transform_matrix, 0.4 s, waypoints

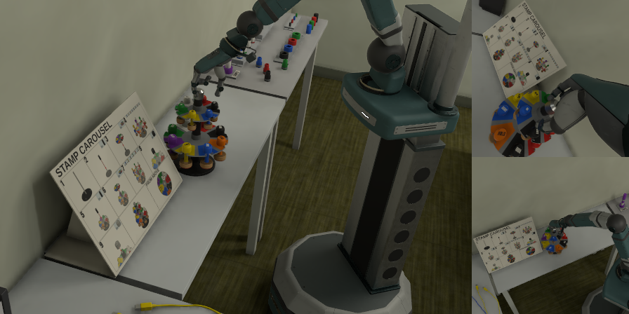R 607 -55 267, 0 0 -100, 99 -13 0, 30, tips 15 15 124, 17 78 126, 7 43 74. Base. Camera 1075 1406 1071, -31 -77 -55, -95 31 9
matrix: 0.126 0.992 -0.002 0.607 0.992 -0.126 -0.003 -0.055 -0.003 -0.001 -1.000 0.267; gripper: 0.030; thumb: 0.015 0.015 0.124; index: 0.017 0.078 0.126; middle: 0.007 0.043 0.074
base: 0.000 0.000 0.000

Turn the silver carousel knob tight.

matrix: 0.178 0.984 0.004 0.599 0.984 -0.178 -0.003 -0.082 -0.002 0.005 -1.000 0.266; gripper: 0.032; index: 0.014 0.081 0.125
base: 0.000 0.000 -0.001
